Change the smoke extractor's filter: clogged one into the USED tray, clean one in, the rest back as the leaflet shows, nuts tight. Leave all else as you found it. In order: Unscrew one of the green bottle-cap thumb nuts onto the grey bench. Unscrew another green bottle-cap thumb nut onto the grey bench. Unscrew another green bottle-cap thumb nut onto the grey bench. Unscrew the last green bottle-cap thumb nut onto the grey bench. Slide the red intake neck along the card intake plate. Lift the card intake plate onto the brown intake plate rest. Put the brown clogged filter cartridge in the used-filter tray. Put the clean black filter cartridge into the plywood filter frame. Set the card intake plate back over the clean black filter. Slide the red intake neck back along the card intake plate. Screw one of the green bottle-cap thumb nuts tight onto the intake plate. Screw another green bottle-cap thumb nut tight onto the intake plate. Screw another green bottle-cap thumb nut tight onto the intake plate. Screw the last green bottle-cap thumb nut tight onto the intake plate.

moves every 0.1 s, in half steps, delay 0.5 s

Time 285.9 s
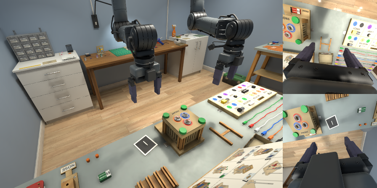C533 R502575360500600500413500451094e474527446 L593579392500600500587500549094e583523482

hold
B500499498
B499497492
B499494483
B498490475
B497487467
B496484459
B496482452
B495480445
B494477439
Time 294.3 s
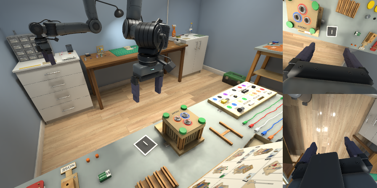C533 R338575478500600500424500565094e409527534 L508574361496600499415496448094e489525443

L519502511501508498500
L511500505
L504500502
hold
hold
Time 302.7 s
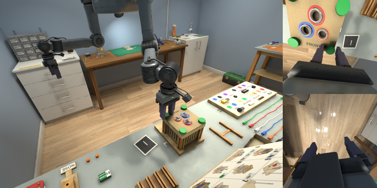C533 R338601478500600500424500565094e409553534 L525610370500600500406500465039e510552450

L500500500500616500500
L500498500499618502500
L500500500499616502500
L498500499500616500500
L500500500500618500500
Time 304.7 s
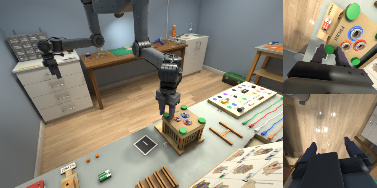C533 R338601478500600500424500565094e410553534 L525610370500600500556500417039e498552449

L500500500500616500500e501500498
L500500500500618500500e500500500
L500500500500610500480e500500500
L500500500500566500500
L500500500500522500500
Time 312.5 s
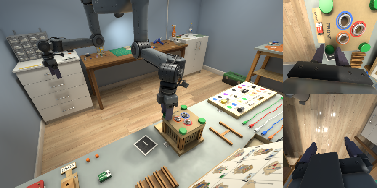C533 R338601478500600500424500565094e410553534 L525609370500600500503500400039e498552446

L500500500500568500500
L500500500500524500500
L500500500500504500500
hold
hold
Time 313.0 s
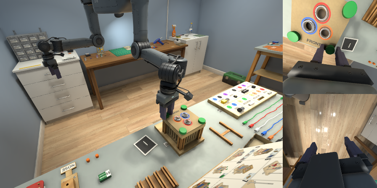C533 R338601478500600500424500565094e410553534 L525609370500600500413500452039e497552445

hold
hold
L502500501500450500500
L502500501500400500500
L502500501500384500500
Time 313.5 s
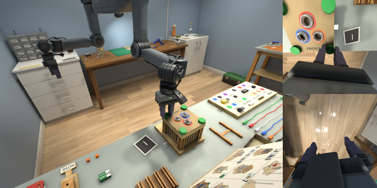C533 R338601478500600500424500565094e409553534 L525609369500600500404500470029e497552445

L502500501500382500500
L502500501500382500500
L500500500500382500500
L500500500500382500500
L500500500500382500500
L501500498500382500500
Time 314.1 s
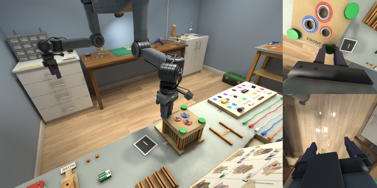C533 R338601478500600500424500565094e409553534 L525609370500600500446500416029e498552450

L501500498500382500500
L501500498500384500500
L501500498500384500500
L501500498500382500500
L502500496500382500500
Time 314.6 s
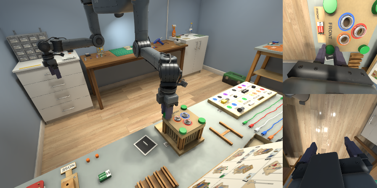C533 R338601478500600500424500565094e409553534 L525609370500600500553500415029e499553455

L504500497500384500500
L504500497500384500500
L504500497500382500500
L504500497500382500500
L504500497500382500500
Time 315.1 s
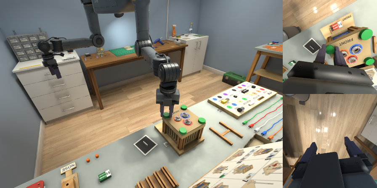C533 R338601478500600500424500565094e409553534 L524609370500600500599500510029e502553457

L503500499500382500500
L504500500500382500500
L504500500501382498500
L504500500501382498500
L504500500500382500500
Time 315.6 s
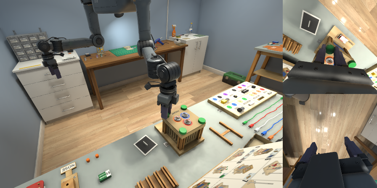C533 R338601478500600500424500565094e410553534 L524609370500600500535500594029e506552455

L504500500500384500500e515498483
L504500502500384500500e508498493
L504500502500382500500e504498497
L502500501502382501500e504498497
L502500501502384501500e505500498
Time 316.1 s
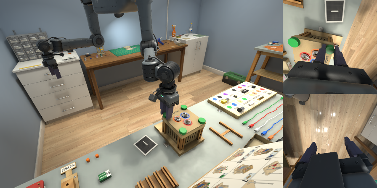C533 R338601478500600500424500565094e410553534 L524609369500600500431500572029e510552450

L502500501500392500500e505500498
L502498501501432498500
L502496501
L502494501
L500494500500500500500e502498505
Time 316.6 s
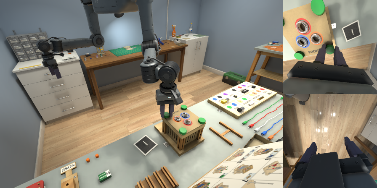C533 R338601478500600500424500565094e410553534 L525609370499600500405499470029e511552448

L500492500
L500492500
hold
L500498500
hold
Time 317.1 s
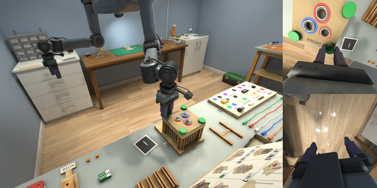C533 R338601478500600500424500565094e409553534 L525608370500600500425500434029e514552448

hold
L500488500
L504478502500506500500
L529484509500540500500
L554496522499576502500
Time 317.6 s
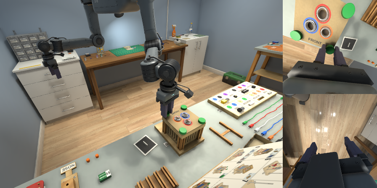C533 R338601478500600500424500565094e409553534 L525607370500600500425500434029e515551449

L578500531499590502500
L595500537500592500500
L607498541501592498500
L608500543499594497500
L608500543498594499500
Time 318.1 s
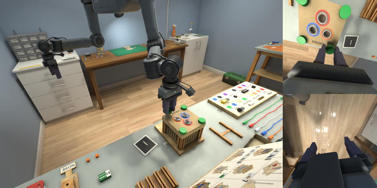C533 R338601478500600500424500565094e410553534 L531604372500600500409500459029e517551452

L606500543500594500500
L610500540501594498500
L607506541501592498500
L592536536500592500500
L575568530498594499500
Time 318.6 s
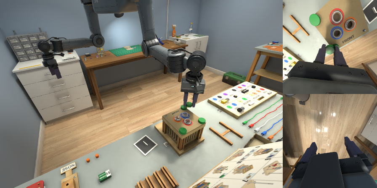C533 R338601478500600500424500565094e410552534 L559604383499600500410500544029e511552455

L549592519499594497500
L528602511499594497500
L515596505501594498500
L507584503500594500500
L502564501498592499500
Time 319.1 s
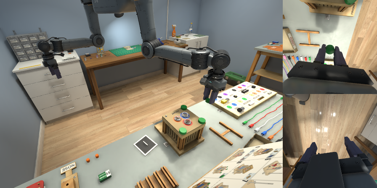C533 R338601478500600500424500565094e410553534 L585611393499600500478500597029e513551446

L500548500498586499500
L500532500500554500500
L500518500
L499510497
L498506499500498500510
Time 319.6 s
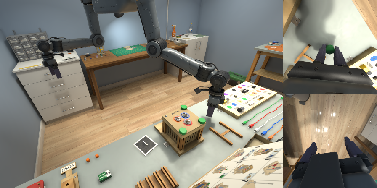C533 R338601478500600500424500565094e409553534 L590635394500600500562500579029e522550446

L500502500
hold
L500500500500500500500
hold
hold
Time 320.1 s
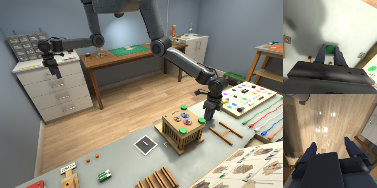C533 R338601478500600500424500565094e409553534 L590641394500600500579500562029e526549446

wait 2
L500470500500542500500
L498436499500586500500
L496408498500600500500
L493392492500602500500
L481386480499602502500
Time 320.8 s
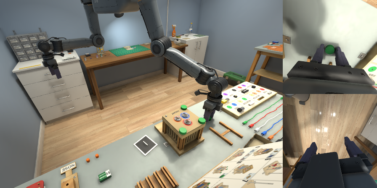C533 R338601478500600500424500565094e409553534 L590641394500600500578500562039e526549446

L468392469501602503500
L448420451502602501500
L430450433501602498500
L418476422500602500500e463496458
L413492418502602501500e472498475
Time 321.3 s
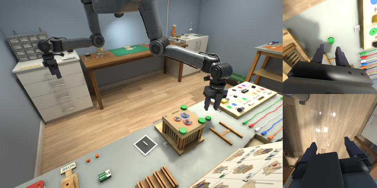C533 R338601478500600500424500565094e409552534 L587616392500600499598500479039e523550447

L411500417502600501500e482498482
L414500416500600500500e490496480
L414500416499600502500e497492474
L416500417499600502500e503490470
L424502428499600502500e509488471
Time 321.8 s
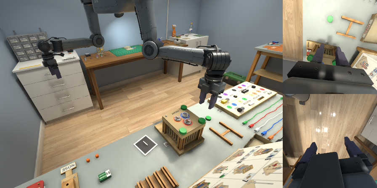C533 R338601478500600500424500565094e409552534 L568604374500600500538500407039e512549432

L438506441499600502500e518488473
L457516457499600502500e528490483
L473524473498592499500e535492492
L487524489498556499500e530496503
L496520498499520502500e519498507
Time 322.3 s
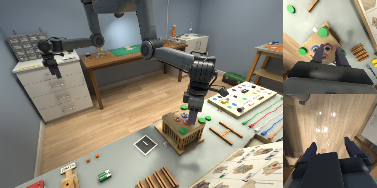C533 R338601478500600500424500565094e409552534 L545604352500600501446501416039e512547426

L500514500
L500508500499500502480
L503502499500498500500
hold
hold
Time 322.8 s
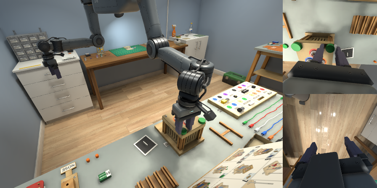C533 R338601478500600500424500565094e410552534 L538609346500600500406500465039e520545424

hold
hold
hold
hold
L502500501500450500500
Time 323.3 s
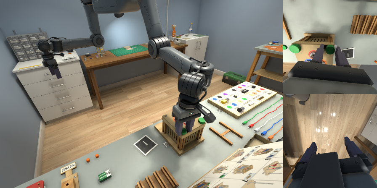C533 R338601478500600500424500565094e410552534 L538610345500600500406500465029e521544424

L502500501500400500500
L502500501500382500500
L502500501500380500500
L500500500500382500500
L500500500500382500500
L500500500500382500500
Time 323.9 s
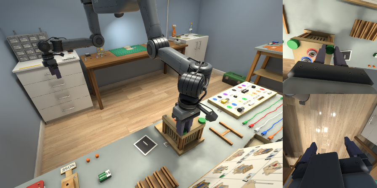C533 R338601478500600500424500565094e409552534 L538610345500600500425500434028e518546426

L500500500500384500500
L501500498500384500500
L501500498500382500500
L501500498500382500500
L501500498500384500500
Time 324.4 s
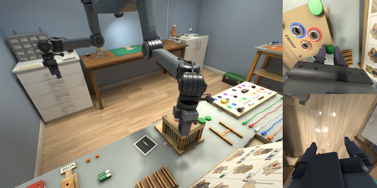C533 R338601478500600500424500565094e409552534 L538610346500600500528500404028e512548430

L501500498500384500500
L502500496500382500500
L504500497500382500500
L504500497500384500500
L504500497500382500500
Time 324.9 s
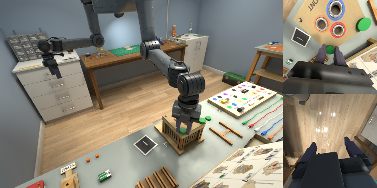C533 R338601478500600500424500565094e409552534 L538610346500600500598500482028e510549432

L504500497500382500500
L504500497500382500500
L505500498500384500500
L504500500500384500500
L504500500501382498500e486482455
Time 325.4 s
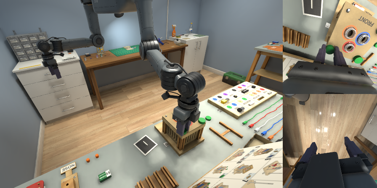C533 R338601478500600500424500565094e409552534 L538610346500600500559500581028e509548428

L504500500501382498500e486484460
L504500500500382500500e493490479
L504500502500382500500e499496493
L504500502500384500500e502500501
L504500502500384500500e503500499
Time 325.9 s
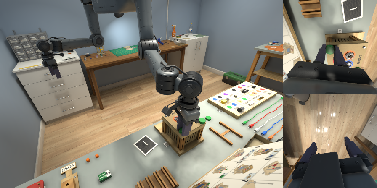C533 R338601478500600500424500565094e410552534 L538610346500600500453500588028e506545420

L504500502500382500500e503500499
L504500502500382500500e503498499
L502500501502392501511e500496496
L502500501500434500500
L502500501500478500500
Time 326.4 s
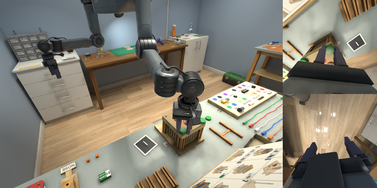C533 R338601478500600500424500565094e410553534 L538610345500600500400500497028e504544417

hold
L502500501500500500500
hold
L498500499500508500500
L498500499500550500500
